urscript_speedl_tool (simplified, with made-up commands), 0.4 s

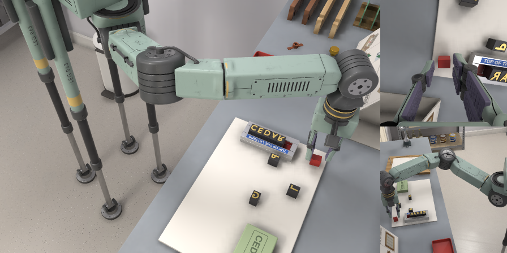R 304 723 524, 0 100 0, -94 0 34, 32. Base. Camera 786, 0 77 64, 100 0 0

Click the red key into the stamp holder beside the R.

speedl(in_tool([-0.001, 0.002, 0.018, -0.01, 0.01, -0.01]), a=5)
rq_move(188)
set_base([0.000, 0.000, 0.000])
